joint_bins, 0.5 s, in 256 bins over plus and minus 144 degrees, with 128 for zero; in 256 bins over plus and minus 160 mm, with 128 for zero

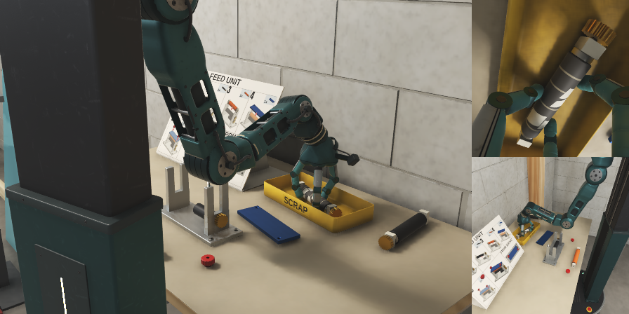R joints 12 13 96 -15 -72 -157, 501 -113 25, 0 1 -100, -82 57 0, 57, tips 0 -19 155, 40 23 153, -39 23 153. Torso joints 711. Base. Camera -607 -604 552, 79 52 -33, 55 -84 0

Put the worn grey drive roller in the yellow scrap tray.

128 128 128 128 128 128 131 128 115 130 141 136 129 115 135 129 128 128 128 128
